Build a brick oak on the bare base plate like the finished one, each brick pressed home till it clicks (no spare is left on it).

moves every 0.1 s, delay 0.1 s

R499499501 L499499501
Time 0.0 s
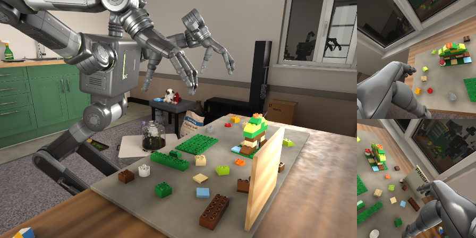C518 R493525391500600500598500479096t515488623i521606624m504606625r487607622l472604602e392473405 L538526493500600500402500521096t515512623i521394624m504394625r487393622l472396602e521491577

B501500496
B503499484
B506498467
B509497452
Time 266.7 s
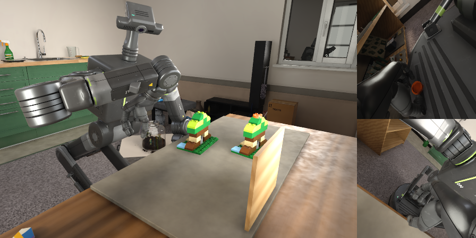C518 R466567423500600500416500555041t515519624i524574625m506575625r490540566l479539560e422532381 L470715492500600500546500589027t516482607i516424607m506456574r490460566l478461560e505613564

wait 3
Rt502501500i500503501m500500501
Rt522510500i501514501m500508502r500499504
Rt546532489i502543492m500532503r499504528l501498509
Rt550553473i502553482m499553495r494541553l494516537
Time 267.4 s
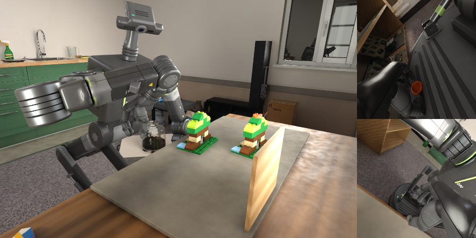C518 R466567423500600500416500555043t528523625i525584626m506580626r490539568l479538560e422532381 L470715492500600500546500589027t516482607i516424607m506456574r490460566l478461560e505613564

Rt529565458i501547476m498564478r491593535l484557541
Rt498557458i500525483m498541480r491598502l479581515
Rm499519487r498565478l485565492
Rt493513489i500503497m500503497r502518488l495528487
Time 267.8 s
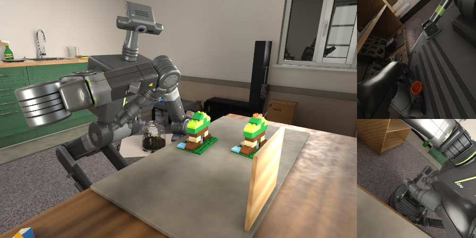C518 R466567423500600500416500555032t566594580i526637603m504646610r481632608l461603600e422532381 L470715492500600500546500589027t516482607i516424607m506456574r490460566l478461560e505613564

Rt496501501i501496504m500484510r502500500l500505496
Rt494491512i502489509m500430516r503459521l502484510
Rt484484517i503477516m501398481r506411504l511443510
Rt477482515m501417446r507404460l517422479
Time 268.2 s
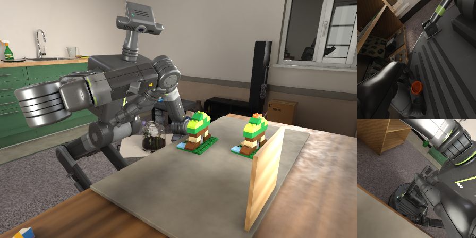C518 R466567423500600500416500555004t556597583i528631609m504602626r484618616l461608597e422532381 L470715492500600500546500589027t516482607i516424607m506456574r490460566l478461560e505613564

Rt480486508m501462445r505439441l514441456
Rt487493503i500493504m500494472l509477456
Rt495496500i500494503l503499479
Rt499497500m500501495r500501494l501501493
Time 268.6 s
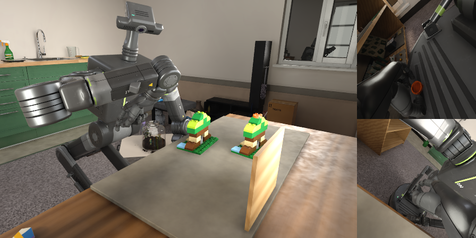C518 R466567423500600500416500555000t533580594i529614620m505539569r491536563l477537559e422532381 L470715492500600500546500589027t516482607i516424607m506456574r490460566l478461560e505613564

R498499501500501500500t500498501 L500498500
R495500500500503500500t500498501 L500496500
R491502500500506500500t500499500e486494499 L500492501
R487503499500509500500e479492499 L499488501
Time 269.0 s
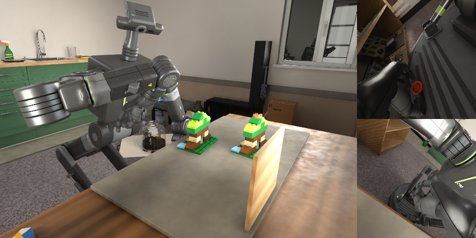C518 R465567423500600500418500557000t533578595i529610621m505541564r490537559l478538555e419531381 L470714492500600500546500589027t516482607i516424607m506456574r490460566l478461560e505613565

R483504498500511500500e473496499 L500486501499501499500
R479505498500514500500 L500487502497504497500
R476507497500516500500 L499488503495507495500
R474508497500518500500 L499487503492510493500
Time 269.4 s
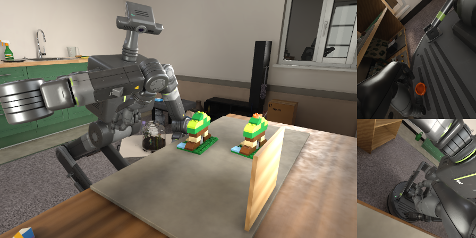C518 R458569422500600500429500570000t533578594i529610621m505541564r490537559l478538555e406531380 L470709492502600497550501587027t516482607i516424607m506456574r490460566l478461560e505612569

R474509497500519500500 L499486503490512492500
R474509498500519500500 L499487503490513492500
R475510498500519500500 L499489503490513492500
R477510498500519500500 L499492501490512491500
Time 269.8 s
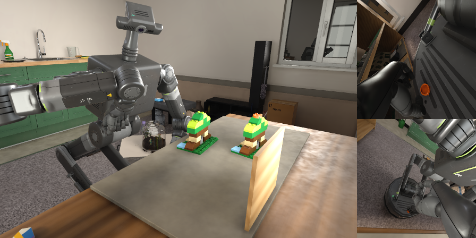C518 R447573420500600500449500586000t533578594i529610621m505541564r490537559l478538555e388534384 L469704493511598483563506577027t516482607i516424607m506456574r490460566l478461560e507610574

R477511499500519501500 L499496501490512491500
R478512500500519501500 L499499499489513492500
R480513501500520500500 L500501500490513492500
R482514501500519500500 L500502501490513491500
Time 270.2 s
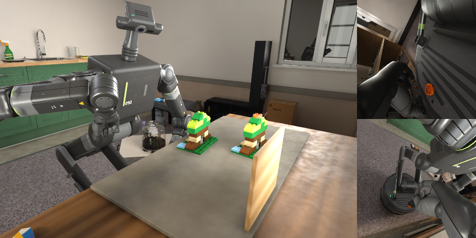C518 R438578419500600500474500597000t533578594i529610621m505541564r490537559l478538555e371536391 L469703492518592467577508563027t516482607i516424607m506456574r490460566l478461560e508609575

R482518502500519500500 L499501502490513491500
R481523504500519500500 L500501502490513491500
R482529506500519500500 L501501502490512492500
R484535509500519500500 L500501502490512492500
